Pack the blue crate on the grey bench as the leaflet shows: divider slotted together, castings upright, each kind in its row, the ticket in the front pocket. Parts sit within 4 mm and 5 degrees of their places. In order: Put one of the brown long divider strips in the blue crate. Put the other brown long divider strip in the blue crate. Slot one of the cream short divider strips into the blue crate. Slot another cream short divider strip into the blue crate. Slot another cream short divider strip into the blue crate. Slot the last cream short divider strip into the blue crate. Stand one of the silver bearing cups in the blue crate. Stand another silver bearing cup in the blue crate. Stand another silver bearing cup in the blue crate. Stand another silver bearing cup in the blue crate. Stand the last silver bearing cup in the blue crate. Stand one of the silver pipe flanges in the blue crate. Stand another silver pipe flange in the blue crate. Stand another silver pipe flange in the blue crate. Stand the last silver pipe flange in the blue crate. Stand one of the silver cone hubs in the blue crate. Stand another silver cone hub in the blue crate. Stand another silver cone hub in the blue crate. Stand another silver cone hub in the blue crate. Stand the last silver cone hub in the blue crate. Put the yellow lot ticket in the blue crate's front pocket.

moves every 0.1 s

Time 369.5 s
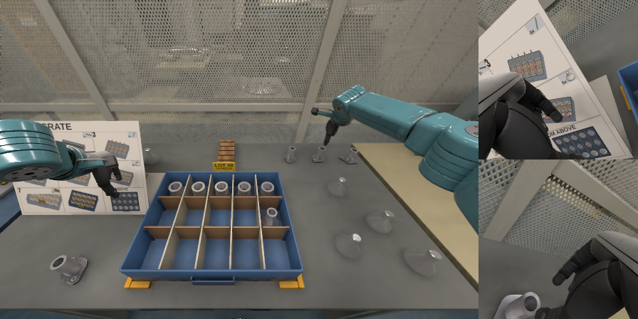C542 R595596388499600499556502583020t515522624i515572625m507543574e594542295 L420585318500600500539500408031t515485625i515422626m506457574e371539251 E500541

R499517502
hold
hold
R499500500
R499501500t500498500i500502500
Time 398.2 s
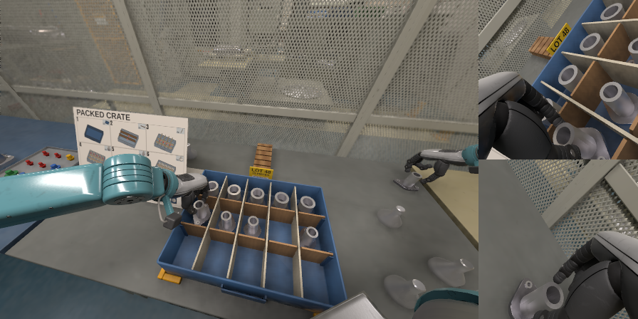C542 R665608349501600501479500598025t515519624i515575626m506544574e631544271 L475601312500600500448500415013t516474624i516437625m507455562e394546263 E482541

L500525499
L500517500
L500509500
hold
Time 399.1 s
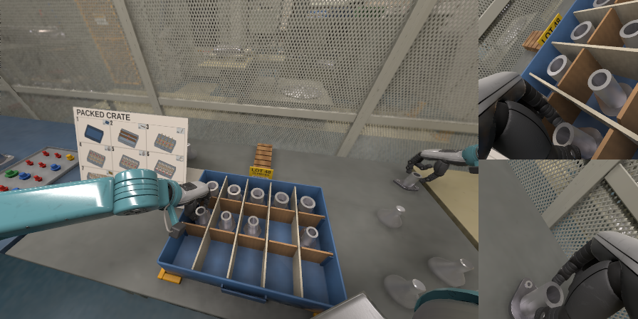C542 R665608349501600501479500598018t515524624i515569626m506544574e631544271 L475607312500600500448500415015t515475624i515435625m507455562e395550263 E482541

Rt500504500i500493500 Lt500502500i500498500
Rt500499500 Lt500502500i500498500
Rt500505499i501493498 Lt500504500i500497500
Rt501510497i502490496m500500497 Lt500502500i500496500m500500502
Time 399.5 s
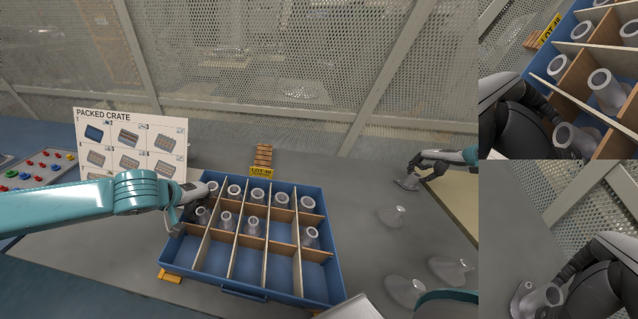C542 R665608349501600501479500598016t515524625i515565626m507544574e631544271 L475607312500600500448500415019t515478624i515433625m507455562e395550263 E482541

Rt501515496i502487495 Lt500501500m500501506
Ri502488496m500500497 Lt500499500m500501508
R500497500t501514497m500500497 L500498500i500499500m500501507
R500485500t501511497i502489497m500500497 L500488500i500499500m500500506
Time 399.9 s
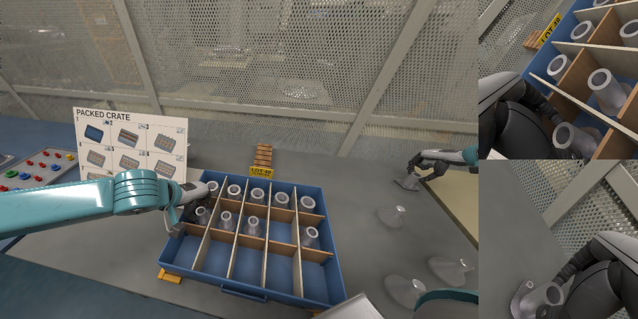C542 R665608349501600500478500598014t515526624i515564625m507544570e631544271 L475607312500600500448500415020t515478624i515430625m507457570e395550263 E482541

R500469500500500501500t500507499i501493499m500500497 L499475500m500500502
R499455500t500506499i500495499m500500497 L497465500m500500502
R497449499500498500500t500507499i501493498m500500497 L493461498499501500500
R486455495500494500500t500509498i501491497m500500497 L482466495499503500500
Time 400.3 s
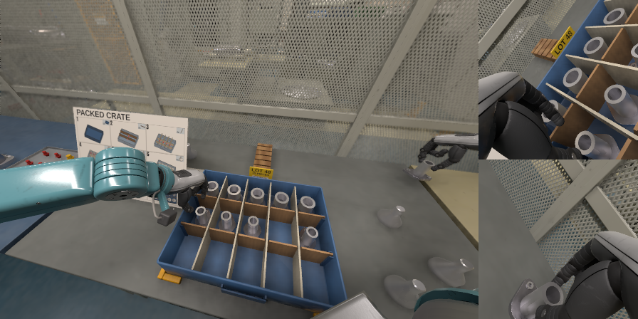C542 R665594349500600501478499598014t515525624i515565626m507544567e632542268 L474596312500600500448500415020t515478624i515429625m507457573e393543262 E482541

R473466489500489500500t500510498i501490498m500500497 L470474492500505500500e478483475
R458480484500482500500t501512497i502489497m500501498 L462483490500506500500e473489467
R448492480500477500500t501513497i502488497e504503473 L459490489500506500500e475495464
R442499479499475501500t501514497i502487496m500501499 L464495491499506500500
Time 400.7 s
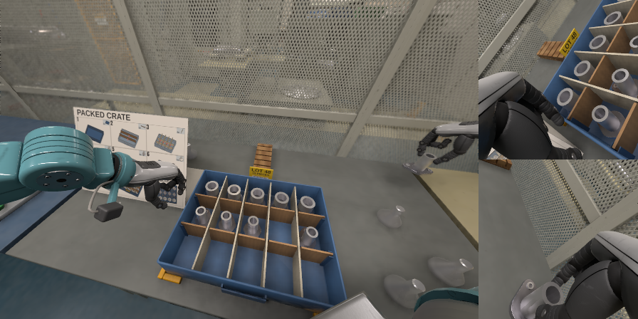C542 R649581343501600501455500589014t516526624i515564626m507545563e635541258 L458586308500600500441500420020t515478624i515429625m507457574e383538249 E482541

R440501479499474501500 L472496493499505500500
R440501478499473501500 L484498496
R441501478500473502500
R441501478500474502500 L500500500500500500500
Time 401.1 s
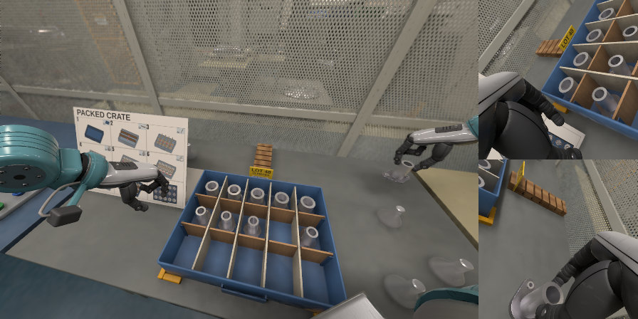C542 R623581334501600501424500565014t516526624i515564625m507545563e636542250 L450585306500600499437500422020t515478624i515429625m507457574e379538242 E482541

R440501479499474501500
R440500478499474501500
R440500478499474502500e500504507
R440500478499474502500e499505513
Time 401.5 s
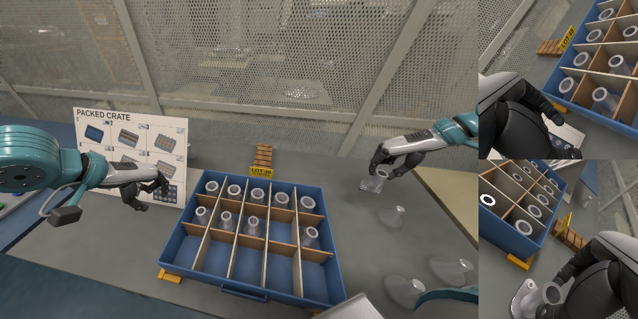C542 R598582324501600501406501533014t516526624i515564625m507545563e636542251 L450585306500600500437500422020t515478624i515429625m507457574e379538242 E482541

R440500479499474501500
R439501478499474501500
R439500478499473501500
R441500478499474501500
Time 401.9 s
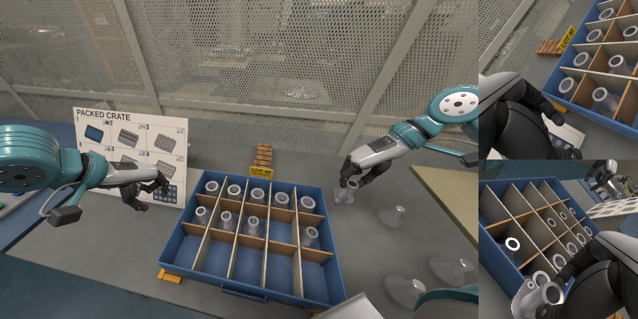C542 R572581315501600501400501494014t516526624i515564625m507545563e634542261 L450584306500600500437500422020t515478624i515429625m507457574e379538242 E482541

R441499478499474501500
R440499478499474501500
R441500479499475501500
R447500480500477501500
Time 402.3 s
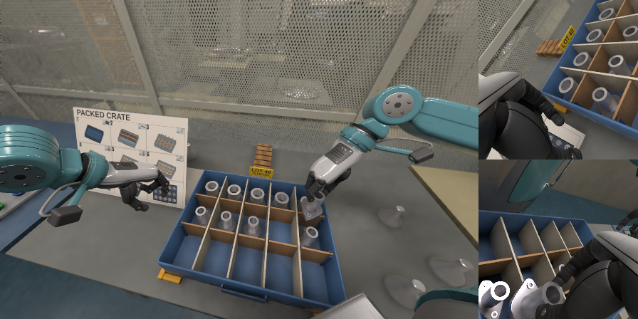C542 R547581306501600500410501457014t516526624i515564625m507545563e626541282 L450585306500600500437500422020t515478624i515429625m507457574e379538242 E482541

R454501482500480501500e469496545
R468505488499486501500
R483509494500492501500
R494507497
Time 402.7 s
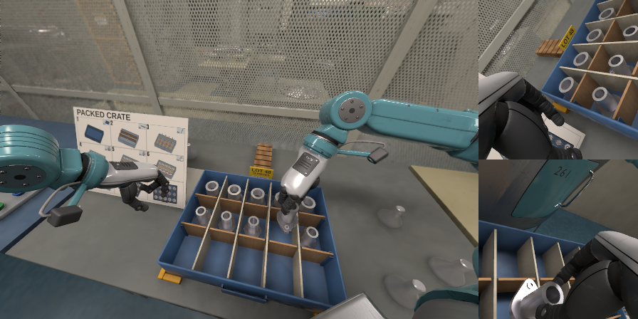C542 R533583300500600500421500438014t516526624i515564625m507545563e617541296 L450585306500600500437500422020t515478624i515429625m507457574e379538242 E482541

R498502499
hold
hold
R500509500499496500500
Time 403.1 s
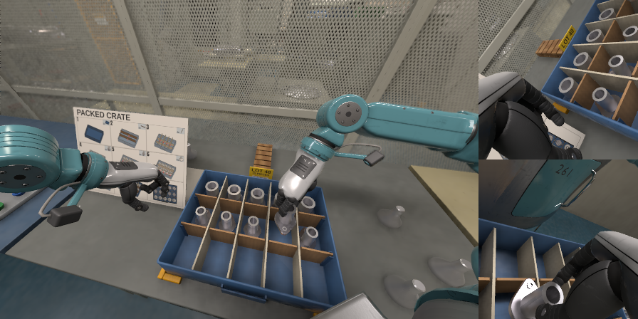C542 R532584300500600500422500438014t516526624i515564625m507545563e616541296 L450584306500600500437500422020t515478624i515429625m507457574e379538242 E482541

R499519500499492500500
R498527500
R499532500t499513496
R500533499
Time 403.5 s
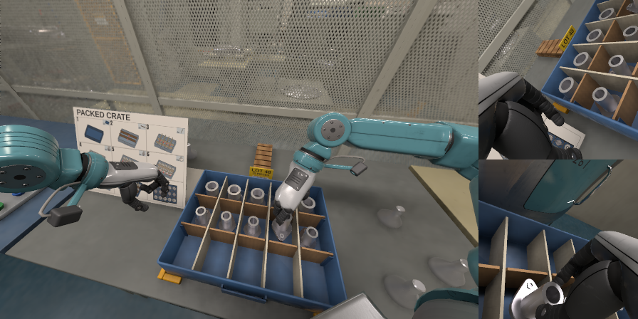C542 R531595300500600499426499432014t516526624i515564625m507545563e614545298 L450585306500600500437500422020t515478624i515429625m507457574e379538242 E482541

R500532500
R500526500
R500519500
R500510500
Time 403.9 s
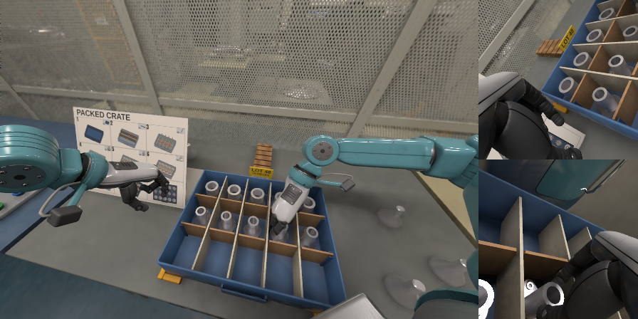C542 R531607300500600499426499432014t515526624i515564625m507545563e614549298 L450584306500600500437500422020t515478624i515429625m507457574e379538242 E482541

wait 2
Rt501510498i502490497
R500499500t500503499i500497499
Rt500499500i500501500
Rt500499500i500501500
Rt500498500i500501500
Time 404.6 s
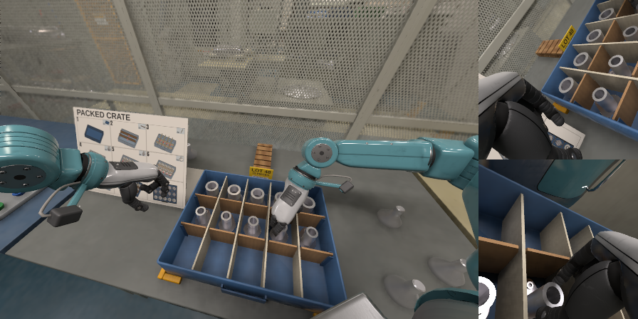C542 R531607300500600499426499433017t515524624i515566626m507545563e614549298 L450584306500600500437500422020t515478624i515429625m507457574e379538242 E482541

R500498500t500498500i500502500
R500486500t500497500i500503500e501492500
R500473501t500498500i500504500m500500501e503488499
R500464504500501500500t501500500m500499505e502487499
